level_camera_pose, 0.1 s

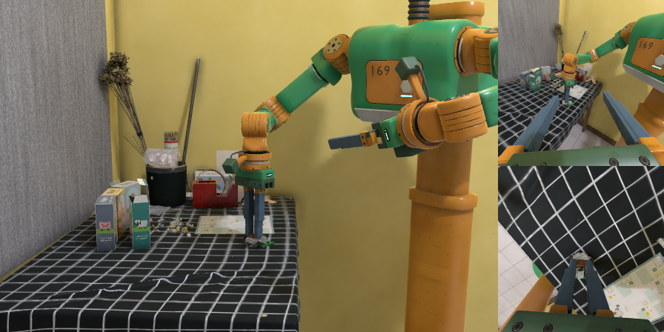R 12 342 1121, -1 100 -2, -73 1 68, 15. L 179 105 882, -39 20 90, 87 -25 43, 80. Camera 378, 0 18 98, 100 0 0
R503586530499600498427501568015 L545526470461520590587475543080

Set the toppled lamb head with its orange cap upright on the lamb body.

R503584530498600498427500568000 L545526471461520590587475543080
